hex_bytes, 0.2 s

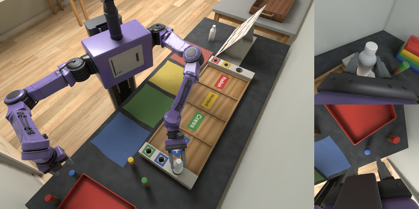R -420 797 225, 0 100 0, -76 0 -64, 56. L 75 862 246, 11 41 -90, -99 0 -12, 45. Base. Camera 1800, -2 83 56, 100 3 0

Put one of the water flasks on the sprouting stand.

8008008008008008006797CD7FF81D8008008009FB800800800
